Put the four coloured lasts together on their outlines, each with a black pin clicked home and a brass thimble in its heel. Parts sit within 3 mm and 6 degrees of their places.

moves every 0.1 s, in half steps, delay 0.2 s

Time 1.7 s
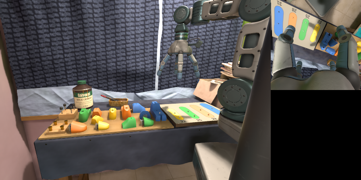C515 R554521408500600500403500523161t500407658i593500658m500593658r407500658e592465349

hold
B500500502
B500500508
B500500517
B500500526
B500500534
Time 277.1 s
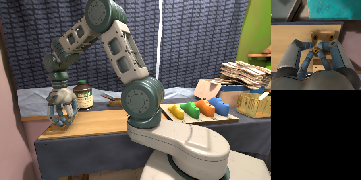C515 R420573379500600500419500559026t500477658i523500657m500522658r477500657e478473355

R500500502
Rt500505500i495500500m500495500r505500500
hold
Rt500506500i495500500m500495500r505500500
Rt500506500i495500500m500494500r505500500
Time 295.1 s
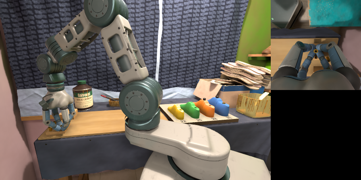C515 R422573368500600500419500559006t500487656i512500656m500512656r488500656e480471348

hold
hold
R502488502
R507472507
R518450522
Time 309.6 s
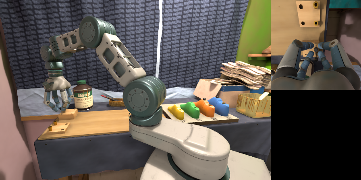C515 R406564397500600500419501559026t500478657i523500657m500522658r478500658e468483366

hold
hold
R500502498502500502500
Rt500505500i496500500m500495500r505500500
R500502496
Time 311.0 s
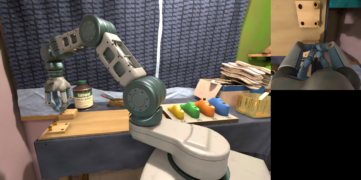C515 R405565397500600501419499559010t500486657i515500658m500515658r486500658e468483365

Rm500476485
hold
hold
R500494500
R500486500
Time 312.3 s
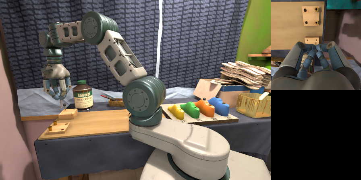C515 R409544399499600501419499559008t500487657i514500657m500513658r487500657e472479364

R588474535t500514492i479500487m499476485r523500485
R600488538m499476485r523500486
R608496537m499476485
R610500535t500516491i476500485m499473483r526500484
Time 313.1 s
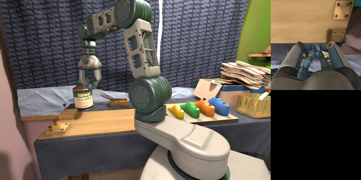C515 R451539413499600501419499559007t500487657i514500657m500513658r487500657e502467363

R611498523m499468477
R611500521
R612500516
R612500514e561498484
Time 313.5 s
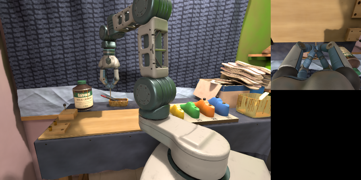C515 R474539417499600501419499559007t500487657i514500657m500513658r487500657e516465359

R612500510
R614500510
R613498506t500518490i474500482m499470480r529500481
R613498502t500519489i471500480m499468477r531500478
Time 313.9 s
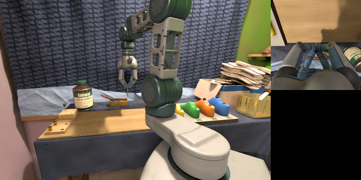C515 R498539419499600501419499559007t500487657i514500657m500513658r487500657e528465354

R613500500498500498500m499468477
R612500498m499468477
R612500496m499468477
R614500492
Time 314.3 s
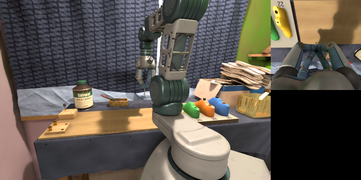C515 R522539419499600500419499559007t500487657i514500657m500513657r487500657e536466349

R614500490
R613500488
R613498484
R611500482
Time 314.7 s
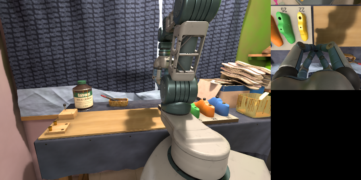C515 R543539418499600500419499559007t500487657i514500657m500513657r487500657e541468346

R607502481
R601504481m499468477
R586512481m499468477
R569522485m499468477
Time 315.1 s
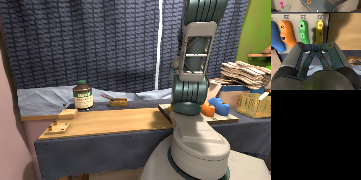C515 R566540413499600500419499559007t500487657i514500657m500513657r487500657e546468345

R545522489m499468477
R527516493t500517490i474500482m499471480r528500481
R512508497t500515492i477500485m498473483r526500484
Rt500513493i479500487m498476485r523500486
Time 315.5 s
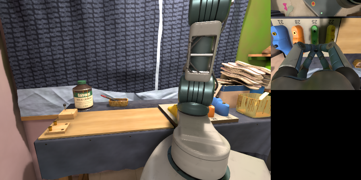C515 R577544411499600500419499559008t500487657i514500657m500513657r487500657e549468345

Rm498476485
Rm498476485
Rm498476485
R500500500502500500500m498476485
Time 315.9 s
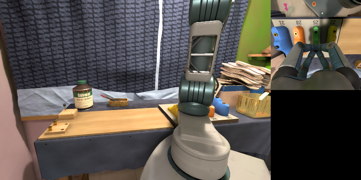C515 R577544411500600500419500559008t500487657i514500657m500513658r487500657e549468346

R502502500508500501500m498476485
R502506498508500503500m498476485
R502508498m498476485
R500510500m498476485
R498510500m498476485
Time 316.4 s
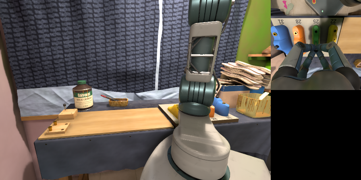C515 R578545411498600504419496559008t500487657i514500657m500513658r487500657e548468344

R500512500m498476485
R500512500m498476485
R500512500m498476485
R500510500m498476485
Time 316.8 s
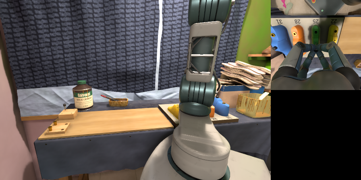C515 R578547411498600504419496559008t500487657i514500657m500513658r487500657e548468344

R500510500m498476485
R500512500m498476485
R500512500m498476485
R498512500t499513493m498476485
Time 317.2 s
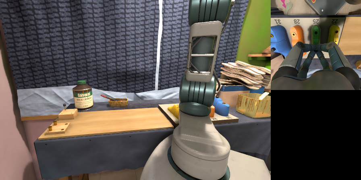C515 R578550411498600504419496559008t500487657i514500657m500513658r487500657e549468345

R498512500t499515492i476500485m498473482r526500483
R500516500t499517490i473500482m498470479r529500480
R500516500t499519489i471500480m498467477r532500478
R500514500t499519489m498467477
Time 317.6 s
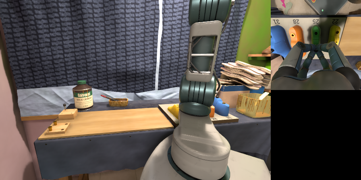C515 R577552411498600504419496559008t500487657i514500657m500513657r487500657e549468345

R498516500t499519489m498468477
R500498500t499519489m498468477
Rt499519489m498468477
Rt500521487m500468478
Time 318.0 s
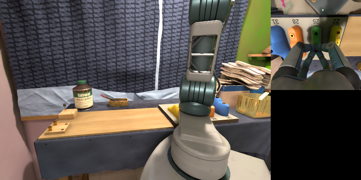C515 R578553411498600504419496559007t500487657i514500656m500513657r487500657e549468345

hold
hold
hold
Rt500511494i485500491m500483490r517500490
Rt500499500i501500500m500499500r501500500
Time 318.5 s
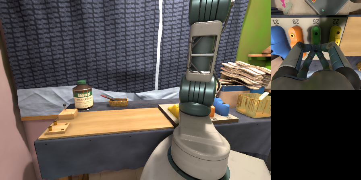C515 R578553411498600504419496559009t500486657i515500657m500514658r487500658e549468345

R498500500t500498500i502500500m500502500r498500500
Rt500496500i504500500m500504500r496500500
Rt500495500i505500500m500506499r493500499
Rt500494500i506500500m500506499r493500499
Rt500497501i502500501m500504500r496500500
Rm500501500
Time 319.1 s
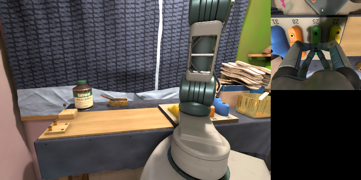C515 R577553411498600504419496559022t500480657i521500657m500520657r480500657e549468345

R500498500
R500492500
R500488500498500498500
R500488500
R500488500496500500500
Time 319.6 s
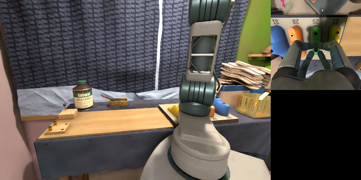C515 R577551411499600504419497559022t500480658i520500658m500521657r479500657e549468345

R500488500496500500500i501500500
R500488500t500506500i495500500m500496500r505500500
R500488502498500498500
R500488500498500498500t500506500i494500500m500495500r505500500
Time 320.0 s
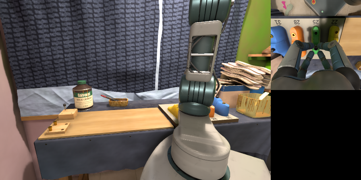C515 R577549411499600501419498559021t500481658i520500658m500520657r480500658e549468346

R500492500t500506500i494500500m500495500r505500500
Rt500506500i494500500m500495500r505500500
Rt500506500i494500500m500495500r505500500
Rt500506499i494500499m500495500r505500500
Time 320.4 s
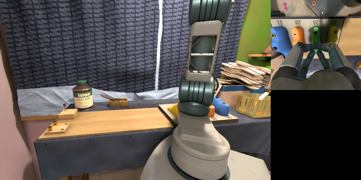C515 R577547411500600501419499559008t500488658i513500658m500515657r485500658e549468346

R500504500i493500499m500495500r506500500
R500508500m500494499r507500499
R500512500i495500498m500497499r504500498
R500512500t500508496i491500495m500493496r508500495
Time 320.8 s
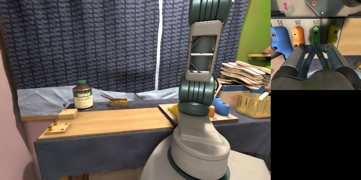C515 R577548411500600500419499559003t500490659i511500660m500512659r488500660e549467346

R500512500t500509496i489500495m500492496r509500495
R500514500t500510495i488500493m500490494r512500494
R500518500i488500494m500490495
R500520498
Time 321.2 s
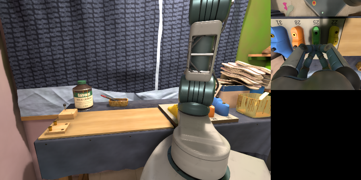C515 R578549411500600501419499559002t500491659i511500659m500511658r489500659e549467346

R498522498498500500500
R498522500
R500520500
R500520500
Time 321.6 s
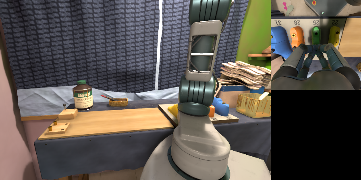C515 R577552411500600500419500559001t500491659i511500659m500511658r489500659e550467347

R500520500
R498518500
R500518500
R500520500
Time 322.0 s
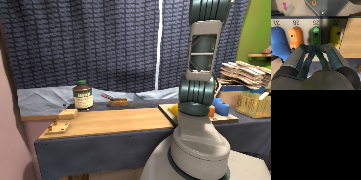C515 R578554411500600500419500559001t500491659i511500659m500511658r489500659e550467348

hold
hold
R500512500
hold
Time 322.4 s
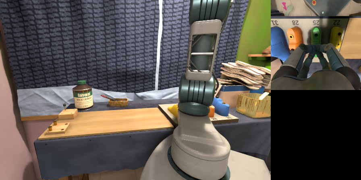C515 R578556411500600500419500558001t500491659i511500659m500511658r489500659e550467349

hold
R498500500t500506497i492500496m500494497r507500497
R494486501t500501499i498500499m500498499r502500499
R480470504t500492499i507500499m500508499r493500499
R463458508t500486499i512500499m500512500r488500499
R439466514t500488499r490500499
R418480519t500493499i507500499m500506500
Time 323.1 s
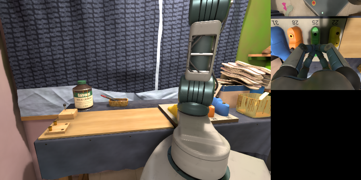C515 R575551411500600500419500559009t500487658i514500659m500514658r486500658e548467346

R400492521
R389498520
R385500518
R385500518
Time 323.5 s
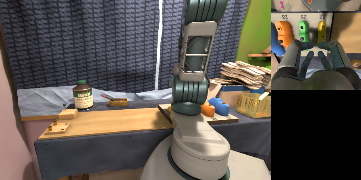C515 R557547415500600500419500559026t500477657i522500658m500522658r477500658e543468346

R385500516
R385500514
R385500512
R384500510
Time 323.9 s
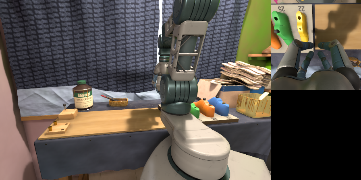C515 R530547419500600500419500559026t500477657i523500657m500522658r477500658e538467349

R386500506
R386500504
R386502502
R386502502
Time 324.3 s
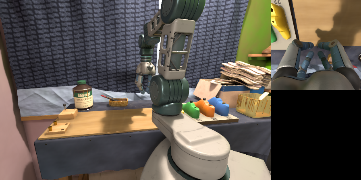C515 R508547420500600500419500559026t500477657i523500657m500522658r477500658e530465355

R385500500
R385500498
R385500494
R387500492
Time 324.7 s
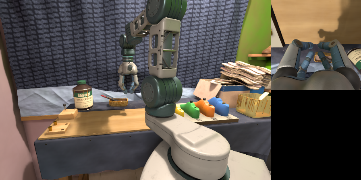C515 R484547421500600500419501559026t500477657i523500657m500522658r477500658e518465362

R387500492
R386500490
R386500488
R386500484
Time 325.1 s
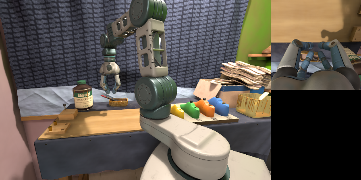C515 R457547419500600500419501559026t500477657i523500657m500522658r477500658e504467367

R385500482
R385500480
R387502480
R389504477
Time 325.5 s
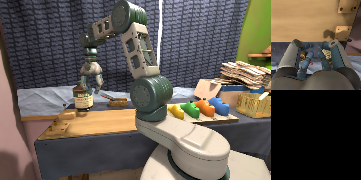C515 R433547415500600500419501559026t500477657i523500657m500522658r477500658e488473370

R397514477500498500500
R409528479
R428546483
R446556488
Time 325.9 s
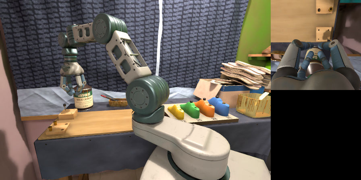C515 R411550410501600499419501558026t500477657i523500657m500522658r477500658e471484372

R469554493
R486546497
R496532500
R500520500500500502500
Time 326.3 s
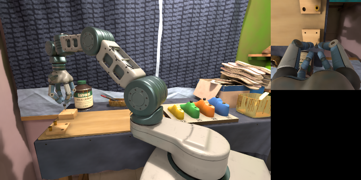C515 R403561409501600500419501558026t500477657i523500657m500522658r477500658e465490372

R500510500
hold
hold
R502500502
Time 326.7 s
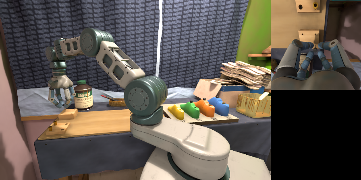C515 R403564408500600500419500558026t500477657i523500657m500522658r477500658e465490373

R504502502t500504500i495500500m500495500r506500500
hold
R502500500t500504500i495500500m500494500r506500500
Rt500504500i495500500m500494500r506500500
Rt500504501i495500500m500494500r506500500
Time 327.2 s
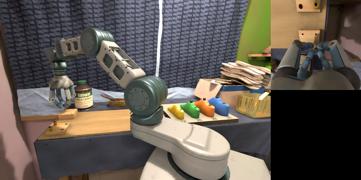C515 R403565409500600500419500558019t500480657i519500658m500518658r482500658e465490373

Rt500504500i495500500m500494500r506500500
Rt500505500i499500500m500499500r501500499
Rt500505497i492500496m500492496r509500495
Rt500512493i480500488m500480487r521500487
